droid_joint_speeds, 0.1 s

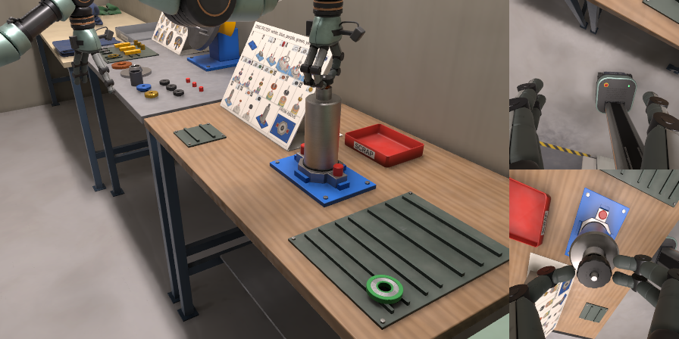R joints 54 11 44 6 -98 168, 659 -341 234, 0 0 -100, -100 -8 0, 44, tips 0 -31 130, 12 30 131, -12 30 131. L joints 10 5 105 5 -115 91, 458 259 180, 0 0 -100, 0 -100 0, 126, tips 0 75 145, 12 -74 147, -12 -74 147. Torso joints 928. Base. Camera -168 -852 550, 66 58 -48, 64 -76 -3

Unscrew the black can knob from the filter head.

[-0.01, 0.00, 0.01, 0.00, -0.01, 0.00, 0.65, 0.000, 0.000, 0.000, 0.000, 0.000, 0.000, 0.000, 0.000, 0.000, 0.00, 0.00, 0.01, 0.00, 0.00, 0.00, 0.00, 0.000, 0.000, 0.000, 0.000, 0.000, 0.000, 0.000, 0.000, 0.000, 0.000, 0.000, 0.000, 0.00]
